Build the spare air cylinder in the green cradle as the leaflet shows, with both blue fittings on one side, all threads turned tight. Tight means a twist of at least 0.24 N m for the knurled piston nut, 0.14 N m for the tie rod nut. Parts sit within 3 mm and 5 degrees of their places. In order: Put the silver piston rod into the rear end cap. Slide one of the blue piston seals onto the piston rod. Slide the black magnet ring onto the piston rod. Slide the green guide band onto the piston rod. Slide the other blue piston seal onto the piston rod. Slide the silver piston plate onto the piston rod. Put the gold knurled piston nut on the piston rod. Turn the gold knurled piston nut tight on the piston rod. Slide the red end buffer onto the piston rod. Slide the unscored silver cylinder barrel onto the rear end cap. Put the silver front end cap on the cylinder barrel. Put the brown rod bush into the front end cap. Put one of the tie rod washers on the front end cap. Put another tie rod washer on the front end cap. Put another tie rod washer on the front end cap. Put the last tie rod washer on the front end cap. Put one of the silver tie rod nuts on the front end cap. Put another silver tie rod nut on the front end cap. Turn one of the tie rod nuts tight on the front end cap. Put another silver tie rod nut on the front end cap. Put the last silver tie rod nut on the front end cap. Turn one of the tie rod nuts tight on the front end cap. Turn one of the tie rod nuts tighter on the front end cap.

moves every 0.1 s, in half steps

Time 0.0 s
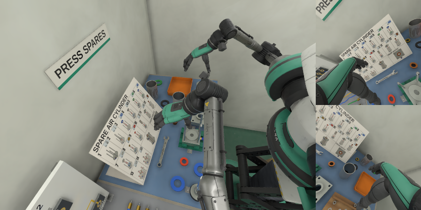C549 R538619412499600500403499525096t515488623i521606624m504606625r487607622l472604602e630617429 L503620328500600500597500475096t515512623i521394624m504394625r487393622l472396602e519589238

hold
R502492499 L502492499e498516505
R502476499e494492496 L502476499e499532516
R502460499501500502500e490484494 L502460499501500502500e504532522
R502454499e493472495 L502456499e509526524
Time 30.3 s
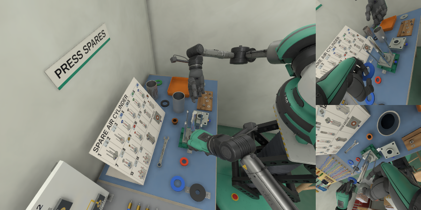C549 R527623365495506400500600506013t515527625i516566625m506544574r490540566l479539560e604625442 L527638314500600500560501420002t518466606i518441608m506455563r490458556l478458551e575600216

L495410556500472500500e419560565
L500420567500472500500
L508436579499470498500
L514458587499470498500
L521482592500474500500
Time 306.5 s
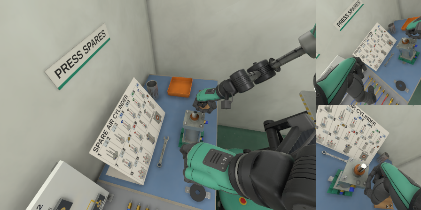C549 R535636354500600500414500551000t517540606i519552608m506544573r490540565l479539559e613622398 L517594276499600500576500435031t516485608i516421608m506457574r490460566l479461559e596565205

Ri501497498m500500497
R500490500m500500497r500501498l500500498
R500476500r499501498
R501470493501508502500i500497499m500500498l500501498
R501472484504516504500
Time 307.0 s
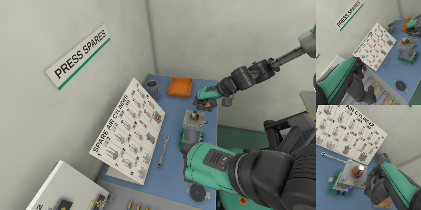C549 R536632354500600500415500553000t517540606i519551608m506544569r490541561l478539556e611621396 L517594277499600500576500435031t516485608i516421608m506457574r490460566l479461559e596565205

R501478479505520506500r500500499
R497482477504520509500i501498499e503516434
R499488480506522508500t501502499e530536394
R502492486507524505500e527524406
R504492489506518504500e514508439
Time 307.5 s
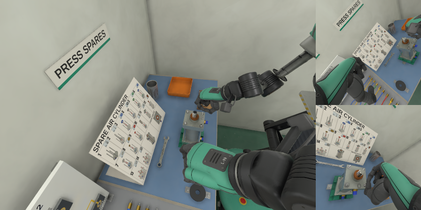C549 R535627348494600506428491568000t518540606i520551608m506544568r490541561l478540555e612625378 L517594276499600500576500435031t516485608i516421608m506457574r490460566l479461559e596565205

R502496495504510503500
hold
R498500501500500500500
Rt500501499
Rt501502499i500501500
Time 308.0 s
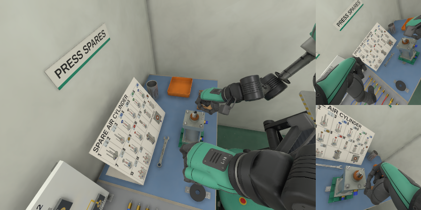C549 R535627348493599507431490571000t518540606i520551608m506544568r490541561l478540555e613625374 L517594277499600500576500435031t516485608i516421608m506457574r490460566l479461559e596565205

R502500499t518510501i498516509m500498511r500499503
Rt536523496i498547513m498513541r500500527l502497508
Rt541537485i505579495m497560555r496532556l497510537
Rt527544474i507571480m498604524r492587545l485548548
Rt502543470i508541477m500589495r493601507l479582520
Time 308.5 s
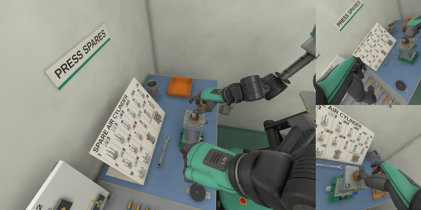C549 R535627348493599507431490571025t564575594i523629610m503602627r486574619l475550594e613625374 L517594276499600500576500435031t516485608i516421608m506457574r490460566l479461559e596565205

Rt492528479r497570479l484571492
Rt494513489i501501498l493528488
Rt499499502i495483515m500487509r500501499l497506494
Rt498482511i491452528m499443517r501467519l500486509
Rt487467514i493423524m501407490r505418510l510450511
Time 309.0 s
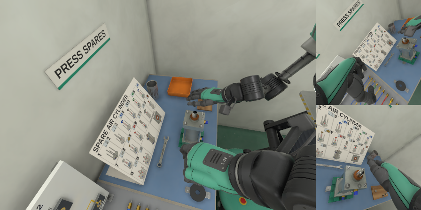C549 R535627348493599508431490571012t557597580i521622616m504625622r483633608l458614593e613625374 L517594276499600500576500435031t516485608i516421608m506457574r490460566l479461559e596565205

Rt474457505i497429510m502419457r507407469l518426485
Rt469460495i499457499r506438448l516441463
Rt478473493i500482496r503481459l512476460
Rt491488496m501498493
Rt496496499m501499495r500500496
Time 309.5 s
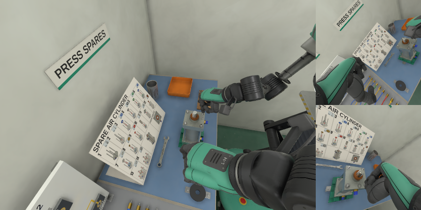C549 R535627348493599508431490571000t524546581i517550625m506544579r490540568l478538562e613625374 L517594276499600500576500435031t516485608i516421608m506457574r490460566l479461559e596565205

R500504500t498498499i500499500l500500498
R501516497e500500513
R502528495m500500499e499500525
R501530497t499500500i500499500e496498529
R501526497e496498524
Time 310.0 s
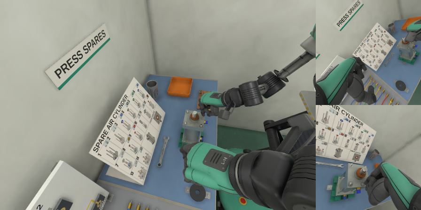C549 R535632347493599508431489571000t521544580i517549625m506543575r490540567l478538560e613625378 L517594276499600500576500435031t516485608i516421608m506457574r490460566l479461559e596565205

R501520497e496498520
R500512500i500501500e497498513
R500504500
hold
hold
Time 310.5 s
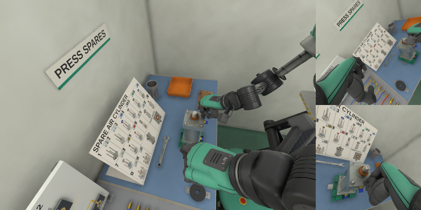C549 R535635347493599508431489571000t521544580i518546624m506543575r490540567l478538560e612624381 L517594276499600500576500435031t516485608i516421608m506457574r490460566l479461559e596565205

hold
R500502500i499503501e497498508
R500504500e495496512
hold
Ri499504501
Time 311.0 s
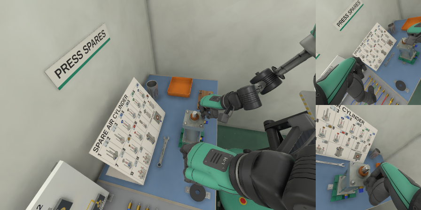C549 R535635347493599507431489571000t521544580i518546624m506543575r490540567l478538560e611624382 L517594276499600500576500435031t516485608i516421608m506457574r490460566l479461559e596565205

hold
hold
R498504505i499505502
R495504512
R494504514
R494502514i499506502
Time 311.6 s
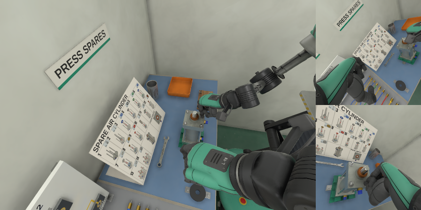C549 R535635349493599507431490571000t521544580i518546624m506543575r490540567l478538560e611624383 L517594276499600500576500435031t516485608i516421608m506457574r490460566l479461559e596565205

R494498514
R495492512i499506502
R496480506i499504501
R499470503i500499500e494496492
R500466500i500497499e501502475
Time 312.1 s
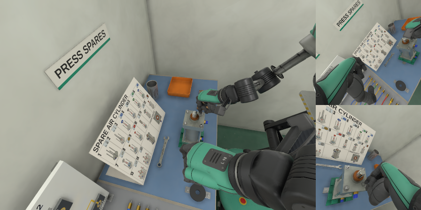C549 R534630351493599507431490571000t521544580i517551625m506543575r490540567l478538560e610623383 L516594277499600500576500435031t516485608i516421608m506457574r490460566l479461559e596565205

R500470500i500497499e507506465
R500482500e506506477
Ri500499500
hold
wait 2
Rt500500507i499509502
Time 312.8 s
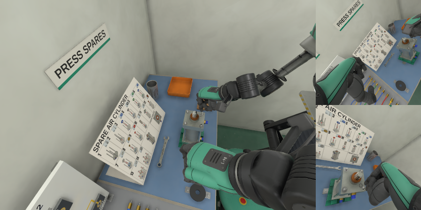C549 R534627351493599507431490571000t521544580i517547624m506543575r490540567l478538560e611624379 L517594277499600500576500435031t516485608i516421608m506457574r490460566l479461559e596565205

Rt498492529i498522504
Rt495468542i496543503
Rt495450533i499551498
Rt497456514l501501500
Rt499473501
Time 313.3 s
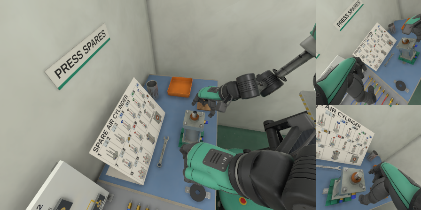C549 R534627351493599507431490571057t516499625i515599626m506543575r490540567l478539560e611624379 L517594276499600500576500435031t516485608i516421608m506457574r490460566l479461559e596565205

Rt499489498i500506498
Rt500495499
hold
Rt500499500
hold
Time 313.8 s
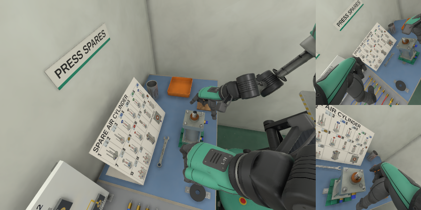C549 R534627351493599507431490571071t515488623i515604624m506543575r490540567l479539560e611624379 L517594276499600500576500435031t516485608i516421608m506457574r490460566l479461559e596565205

Rt500509501i500495501
Rt500512501i500490501
Rt500513501i500488500
Rt500510501
Ri500492490
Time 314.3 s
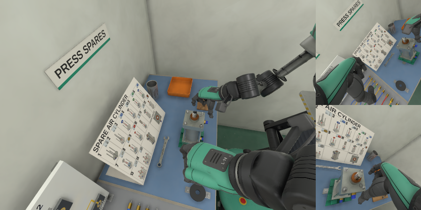C549 R534627351493599507431490571048t515504627i515589625m506543575r490540567l479539560e611624379 L517594276499600500576500435031t516485608i516421608m506457574r490460566l479461559e596565205

Ri501489483
Rt500499497i501490484
Rt500504493i501490491
Rt500509486i501489498
Rt500511484i500495500
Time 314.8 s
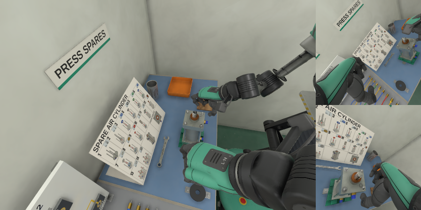C549 R534627351493599507431490571030t516512615i517571608m506543575r490540567l479539560e611624379 L517594276499600500576500435031t516485608i516421608m506457574r490460566l479461559e596565205

Rt501510488i501495500
Rt501509494
Rt501509498
Rt500501499i500498499m500500499r500500499l500500499
Rt500498500i499500500m500501500l500499500
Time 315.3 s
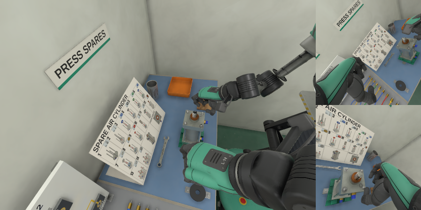C549 R534627351493599507431490571018t516522606i517567607m506543574r490540566l479539559e611624379 L517594276499600500576500435031t516485608i516421608m506457574r490460566l479461559e596565205

Rt501502500
hold
Rt500505500
Rt500501499i501498499m500499499l501501499
Rt500501500i500499500m500499500l500501500
R501506502497502499500i500500501
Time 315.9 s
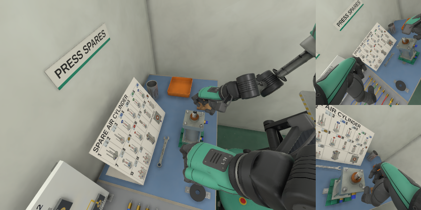C549 R534627351493599507431490571014t517526606i518567607m506543574r490540566l479539559e611624379 L517594276499600500576500435031t516485608i516421608m506457574r490460566l479461559e596565205

R497518504493508495500i500501500
R496528504491512491500i500501500
R496530504491514491500
R497524504492510493500
R498512501496504496500
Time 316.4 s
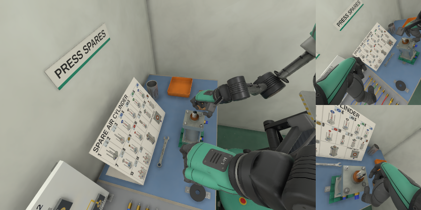C549 R533634351500600500437499578014t517526606i517568608m506543574r490540566l478539560e612624376 L516594276499600500576500435031t516485608i516421608m506457574r490460566l479461559e596565205

hold
hold
R500510500e500500513
R500522500501502502500e498500523
R501524502e500500522
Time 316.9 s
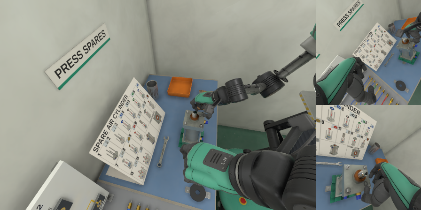C549 R533637351500600500438500578014t517526606i517568608m506543574r490540566l478539560e612624378 L517594276499600500576500435031t516485608i516421608m506457574r490460566l479461559e596565205

R501520502e502500517
R500510500e500500509
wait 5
R500502500
hold
hold
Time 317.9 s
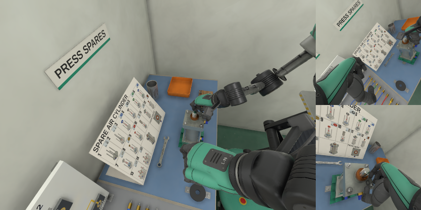C549 R533639352499600500438499579014t517526606i517568607m506543574r490540566l478539560e612624380 L517594276499600500576500435031t516485608i516421608m506457574r490460566l479461559e596565205

Rt500503500i500498501
Rt500505500i500496501
Ri500495501
Ri500495500
Ri500500501
Rt500501500i500501500
Rt500502500i500501500
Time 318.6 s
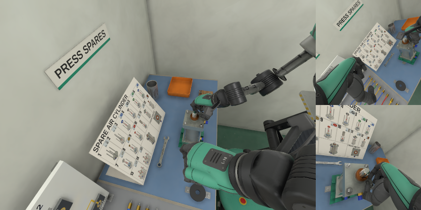C549 R533639352499600500438499579007t517532606i518564608m506543574r490540566l478539560e612624380 L517594277499600500576500435031t516485608i516421608m506457574r490460566l479461559e596565205

Rt500503500
Rt500503500
Rt500503500
hold
hold
Rt500501500
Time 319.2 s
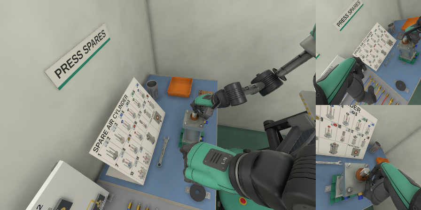C549 R533639352499600500438499579003t517536607i518564607m506543574r490540566l478539560e612624380 L517594276499600500576500435031t516485608i516421608m506457574r490460566l479461559e596565205

Rt500501500
Rt500497499
Rt500499498i500497499m500500498r500500499l501500498
Rt501501498m500500497r500500497l501500497
Ri501497499m500500497
Ri500498500m500500497r500500497l501500497
R500492500t500500501i500499500m500500497r500500497
R500486500m500500497l500500498e490492507
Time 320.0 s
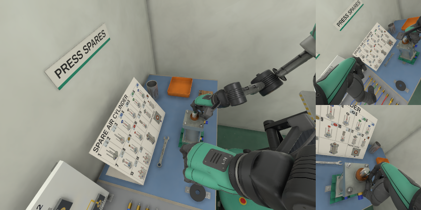C549 R533639352500600500438500579002t518536605i518562607m507543570r490540561l479539556e612624380 L517594276499600500576500435031t516485608i516421608m506457574r490460566l479461559e596565205

R500482500m500501498r500501499l500501499e492494502
R500484500e501500488
R500484500e505504479
R501486502t500501499e505504479
R501492502e504502487
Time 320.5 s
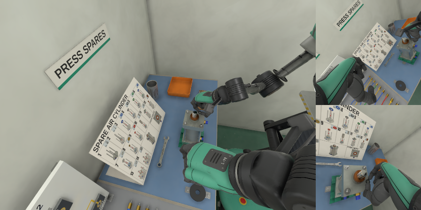C549 R533635352500600500438500579002t518536606i518562607m507544568r490541560l479540555e611624377 L517594276499600500576500435031t516485608i516421608m506457574r490460566l479461559e596565205

Ri500499500
hold
R500500500
Rt500501500
R507500501e506506495
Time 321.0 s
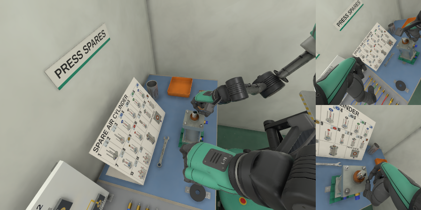C549 R533635352500600500438500579002t518536605i518562607m507544568r490541561l479540555e612624377 L517594276499600500576500435031t516485608i516421608m506457574r490460566l479461559e596565205

R513502503e515510490
R514502502e517510489
R513500500e513508491
R509502500499500498500
hold
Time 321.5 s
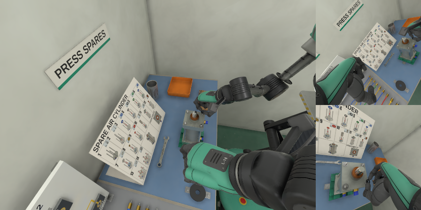C549 R536635352500600500438500579002t518536606i518562607m507544568r490541561l479540555e615626375 L517594276499600500576500435031t516485608i516421608m506457574r490460566l479461559e596565205

hold
hold
R501502502
R502506504e500500513
R502508504e500500518
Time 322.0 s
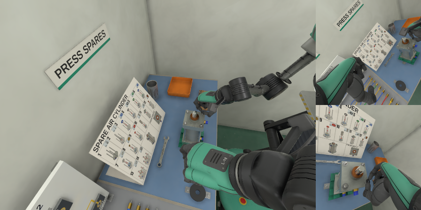C549 R536636352500600500438500579002t518536606i518562607m507544568r490541561l479540555e615626376 L517594276499600500576500435031t516485608i516421608m506457574r490460566l479461559e596565205

R500504504e498500514
R499504503e497500513
R500506500e498500510
Re499500507
R502500499500498500500
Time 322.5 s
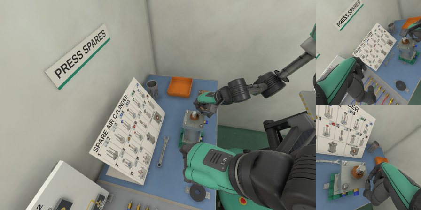C549 R536637353500600500438500579002t518536606i518562607m507544568r490541561l479540555e614626379 L517594276499600500576500435031t516485608i516421608m506457574r490460566l479461559e596565205

hold
R500500500
hold
R500504500
R500508500e498498510
R500510500e497496517
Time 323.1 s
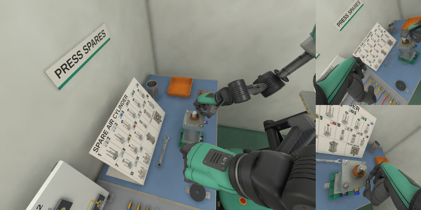C549 R536639353500600500438500578002t518536606i518562607m507544568r490541561l479540555e614626380 L517594276499600500576500435031t516485608i516421608m506457574r490460566l479461559e596565205

R501508502e496496515
Rt500501500
R500502500t500499500i500501500
Rt500498500i500502500
Rt500497500i500503500
Rt500497500i499503500
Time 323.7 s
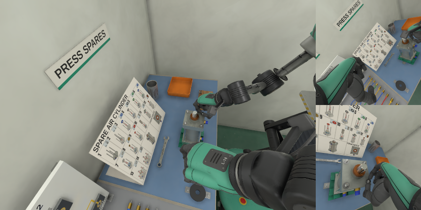C549 R536640353500600500438500578005t518534606i518563607m507544568r490541561l479540555e614626382 L517594276499600500576500435031t516485608i516421608m506457574r490460566l479461559e596565205

hold
Ri499502501
R500498500
R500488500i499502501e503504483
R501478502e508506467
R501472502t500498500i500499500m500500503r500500502l500500502e510504462
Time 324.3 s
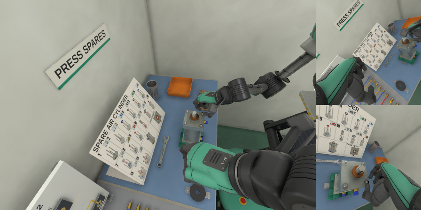C549 R536636353500600500438501578009t518532606i517566608m507544568r490541561l479540555e615626378 L517594276499600500576500435031t516485608i516421608m506457574r490460566l479461559e596565205

R500474500m500500505e508502462
R500486500t500498500i500499500e504500478
R501496502m500500503r500500502l500500502
hold
Rm500500502r500500502
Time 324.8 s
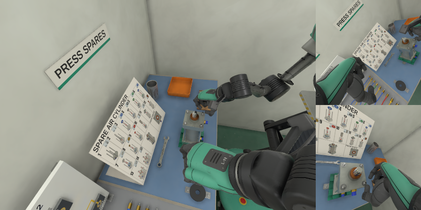C549 R536634353500600500437500578010t518530606i517565608m507544573r490541564l479540558e616626373 L517594277499600500576500435031t516485608i516421608m506457574r490460566l479461559e596565205

R501500502t500498500i500501500r500500502l500499501
R506496513500492500500e501504524
R512498528500482500500e509508554
R521516556501466502500l501500501e538520581
R530536579500450500500e574530595
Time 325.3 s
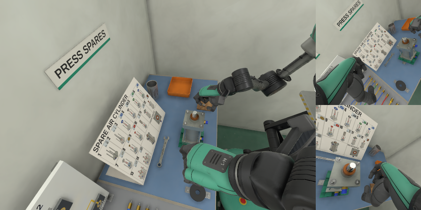C549 R539636361500600500424500565012t518528606i517566608m507544574r491541566l479539559e619629384 L516594276499600500576500435031t516485608i516421608m506457574r490460566l479461559e596565205

R537546591500442500500l500500501e597528595
R538548593501442502500
R537548591501442502500
R535548588500442500500
R535548588500440500500
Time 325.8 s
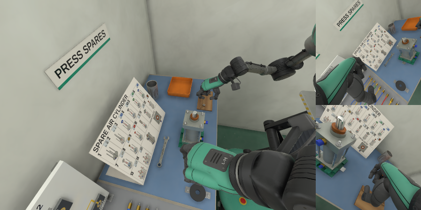C549 R549650386501600501401501514012t518528606i517566608m507544574r491541566l478539560e646630410 L517594276499600500576500435031t516485608i516421608m506457574r490460566l479461559e596565205

R536548589498440501500
R536548589498442501500
R536550589500442500500
R533550589500440500500
R533548589498440501500
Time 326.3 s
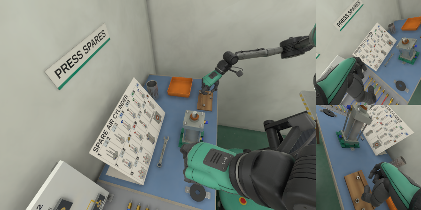C549 R559663411500600501409501459012t518528606i517566608m507544574r491541566l478539560e663614432 L517594276499600500576500435031t516485608i516421608m506457574r490460566l479461559e596565205

R533548589498442501500
R532548582498446501500e494484514
R522540558498462501500
R513532531498478501500
R506520513500488500500
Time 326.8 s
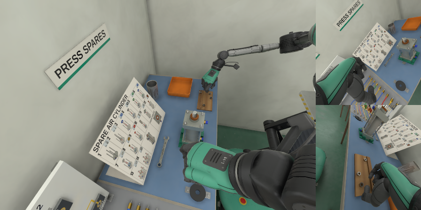C549 R566674428499600500428499430012t518528606i517566608m507544574r491541566l478539560e663609436 L517594277499600500576500435031t516485608i516421608m506457574r490460566l479461559e596565205

hold
hold
hold
R502512499502502499500
R504526498
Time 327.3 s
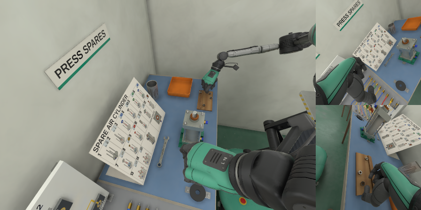C549 R566675428500600500429500430012t518528606i517566608m507544574r491541566l478539560e662610436 L517594276499600500576500435031t516485608i516421608m506457574r490460566l479461559e596565205

R503530496
R501528497499500498500
R502524499
R502522499
R500512500
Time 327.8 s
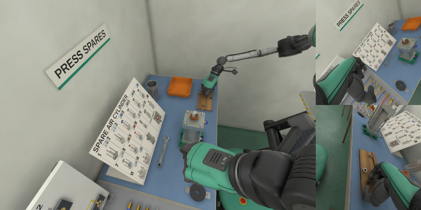C549 R566683427501600500429501430012t518528606i517566608m507544574r491541566l478539560e661613434 L517594277499600500576500435031t516485608i516421608m506457574r490460566l479461559e596565205

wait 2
R501504502
R501506502
hold
Rt499500501
Ri499501502
hold
Rt500502500i500498501
Rt500505500i500496501
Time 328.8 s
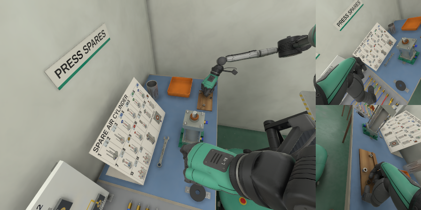C549 R566683427500600500429500430012t517528606i517566607m507544574r491541566l478539560e661613433 L517594276499600500576500435031t516485608i516421608m506457574r490460566l479461559e596565205

hold
Ri501496501
R503506501i501496500
Rt500501500i500496500
Rt500502500i500496501
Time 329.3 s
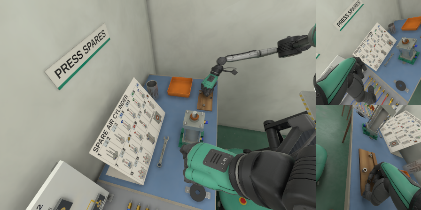C549 R566683427500600500428500430004t517533606i518560607m507544574r491541566l478539560e661613433 L517594276499600500576500435031t516485608i516421608m506457574r490460566l479461559e596565205

Rt500500501i500501501
Rt500500499i500499499m500500499l500500499
Rt501503498i501497498m500500497r499500497l500500497
Rt501504498i501495498l501500497
Rm500500497r500500497
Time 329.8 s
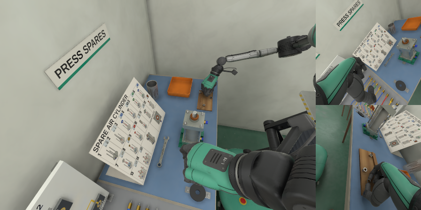C549 R566684427500600500428500430002t518534605i519559606m507544572r490541563l478539557e661613433 L517594276499600500576500435031t516485608i516421608m506457574r490460566l479461559e596565205

R502502499t500504498i500495499m500500497r500500497l501501498
R502494499m500500497l501501498
R503482501m500500497r500500497l500500498
R500470500t500505498i501495498m500500497r500501497l500500498
R497462495i501494498m500500497l500500498
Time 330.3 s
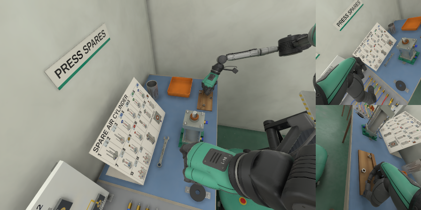C549 R566680427500600500428501430002t518535605i518558607m507544567r490541559l479540554e662612435 L517594277499600500576500435031t516485608i516421608m506457574r490460566l479461559e596565205

R482452473500496500500m500500497r500501497l500501498
R464444451500494500500
R452444435500492500500t500506498m500501497r500501498l500501498
R447444430500490500500
R446442428500490500500
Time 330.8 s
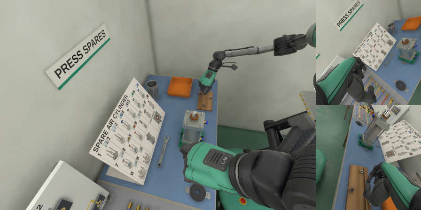C549 R556666414500600501433501426002t517535606i518558608m507545563r490542556l478541551e654612435 L517594276499600500576500435031t516485608i516421608m506457574r490460566l479461559e596565205

R448442428500492500500
R448442428498492501500
R448442428498490501500
R448444428500490500500
R448446428500492500500
